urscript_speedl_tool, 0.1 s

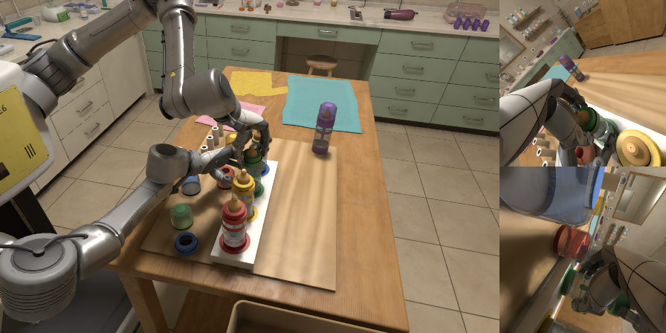R 11 569 625, 88 39 -28, 30 0 95, 48, tips 13 18 134, 25 82 135, 6 82 135, -11 81 131. L 16 485 625, 0 100 0, -72 0 -69, 47, tips 13 -18 134, 26 -81 135, 7 -81 135, -11 -47 60. Base. Camera 1499, 1 64 77, 100 -2 0

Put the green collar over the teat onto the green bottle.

speedl(in_tool([0.000, 0.000, 0.000, 0.00, 0.00, 0.00]), a=5) # right
rq_move(174) # right
set_thumb([-0.016, 0.007, 0.000]) # right
set_index([0.000, 0.000, 0.000]) # right
set_middle([0.000, 0.000, 0.000]) # right
set_ring([0.000, 0.000, 0.000]) # right
speedl(in_tool([0.000, 0.000, 0.000, 0.00, 0.00, 0.00]), a=5) # left
rq_move(176) # left
set_thumb([0.000, 0.009, -0.002]) # left
set_index([0.000, 0.000, 0.000]) # left
set_middle([0.000, 0.000, 0.000]) # left
set_ring([0.000, 0.000, 0.000]) # left
set_base([0.000, 0.000, 0.00])
